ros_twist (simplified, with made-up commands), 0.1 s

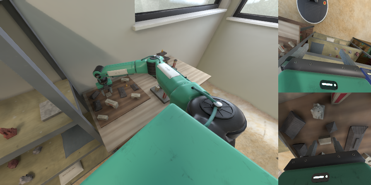R 680 -194 895, 0 0 -100, -13 -99 0, 54. L 316 280 1222, 0 0 -100, 0 100 0, 110. Base. Head -41 48. Camera 114 -51 1481, 50 -44 -75, -66 -75 0

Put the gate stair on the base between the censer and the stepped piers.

right_twist: {linear: {x: 0.000, y: 0.001, z: -0.042}, angular: {x: 0.00, y: 0.00, z: 0.00}}
right_gripper: {position: 0.054}
left_twist: {linear: {x: 0.000, y: 0.000, z: 0.000}, angular: {x: 0.00, y: 0.00, z: 0.00}}
left_gripper: {position: 0.110}
cmd_vel: {linear: {x: 0.000, y: 0.000}, angular: {z: 0.00}}
head: {pan: 0.00, tilt: 0.00}
